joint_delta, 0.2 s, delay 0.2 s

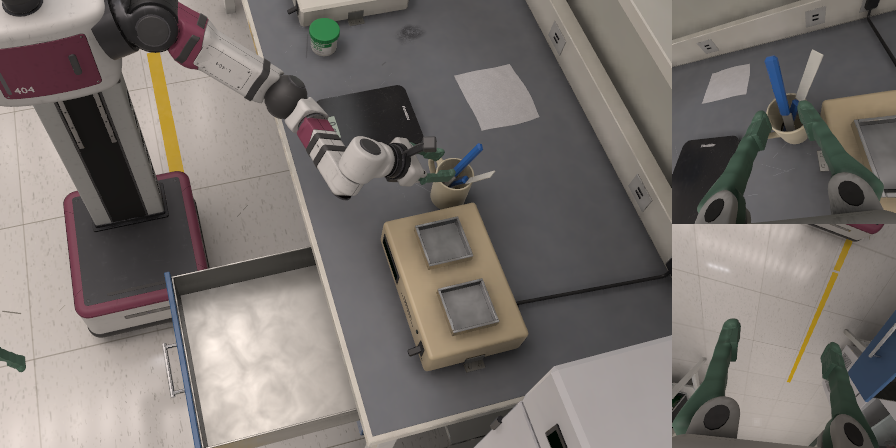R joints 53 7 63 11 -114 13, 562 -211 218, 0 0 -100, 0 100 0, 100. L joints 23 52 68 -9 -90 -99, 391 701 312, -9 84 -53, 99 10 0, 36. Torso joints 732. Camera 1093 244 1530, -45 16 -88, 26 96 4

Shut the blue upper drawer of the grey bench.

R501500497500501500500 L495444694497372500500
